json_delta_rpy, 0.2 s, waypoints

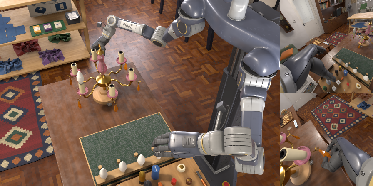R 425 -600 96, 32 71 -63, 61 -66 -43, 9, tips 17 29 106, 18 61 108, 7 44 66, -10 42 58, -21 41 53. L 486 308 432, -7 -41 -91, -85 50 -16, 96, tips 15 12 123, 21 -106 124, 4 -106 125, -13 -107 122, -28 -104 102. Base. Camera 830 738 1217, -32 -62 -72, -89 45 0

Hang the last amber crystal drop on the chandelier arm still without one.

{"right": {"position": {"x": 0.5, "y": 3.1, "z": -2.8}, "rotation": {"roll": 0.1, "pitch": 0.0, "yaw": 0.0}, "grip": 0.08, "thumb": {"thumb_x": -0.2, "thumb_y": 0.6, "thumb_z": -0.5}, "index": {"index_x": 0.1, "index_y": -1.8, "index_z": -0.7}, "middle": {"middle_x": 0.0, "middle_y": 0.0, "middle_z": 0.1}, "ring": {"ring_x": -0.2, "ring_y": 0.3, "ring_z": -0.3}, "little": {"little_x": 0.5, "little_y": 0.0, "little_z": 0.1}}, "left": {"position": {"x": 0.2, "y": -0.2, "z": -0.1}, "rotation": {"roll": -0.1, "pitch": 0.0, "yaw": 0.0}}, "base": {"forward": -0.2, "left": 0.2, "turn_left": 0.0}}
